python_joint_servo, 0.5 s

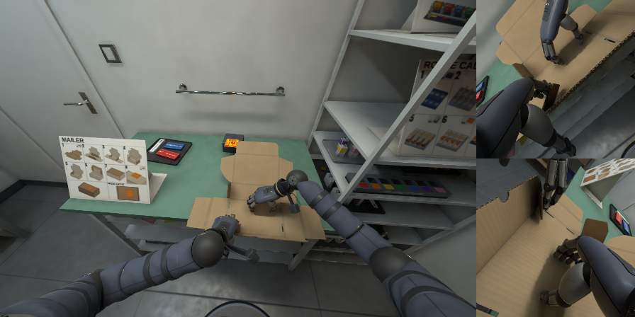R joints 39 26 -48 85 73 -72 -54, 503 -63 817, 1 0 -100, 0 100 0, 63, tips 15 7 124, 20 86 125, 4 85 125, -13 86 122, -28 88 109. L joints 18 28 -61 132 -1 -94 56, 360 53 851, 0 0 -100, -98 18 0, 96, tips 15 12 123, 21 -109 123, 4 -106 125, -12 -106 122, -28 -104 102. Torso joints 722. Base. Head 5 42. Camera 131 8 1441, 74 6 -67, 9 -100 0
right.servo_j([0.676, 0.450, -0.844, 1.481, 1.281, -1.259, -0.938])
right.gripper.move(0.063)
right.move_thumb(0.015, 0.007, 0.124)
right.move_index(0.020, 0.086, 0.125)
right.move_middle(0.004, 0.085, 0.125)
right.move_ring(-0.013, 0.086, 0.122)
right.move_little(-0.028, 0.088, 0.109)
left.servo_j([0.317, 0.492, -1.068, 2.311, -0.014, -1.635, 0.978])
left.gripper.move(0.096)
left.move_thumb(0.015, 0.012, 0.123)
left.move_index(0.021, -0.109, 0.123)
left.move_middle(0.004, -0.106, 0.125)
left.move_ring(-0.012, -0.106, 0.122)
left.move_little(-0.028, -0.104, 0.102)
torso.move(0.722)
base.move(0.000, 0.000, 0.000)
head.move(0.085, 0.730)

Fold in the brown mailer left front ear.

right.servo_j([0.663, 0.447, -0.848, 1.459, 1.280, -1.246, -0.960])
right.gripper.move(0.061)
right.move_thumb(0.015, 0.009, 0.124)
right.move_index(0.021, 0.086, 0.125)
left.servo_j([0.147, 0.804, -1.040, 2.407, -0.323, -1.261, 1.136])
left.move_thumb(0.016, 0.012, 0.123)
left.move_index(0.021, -0.106, 0.124)
left.move_ring(-0.013, -0.107, 0.121)
left.move_little(-0.028, -0.105, 0.102)
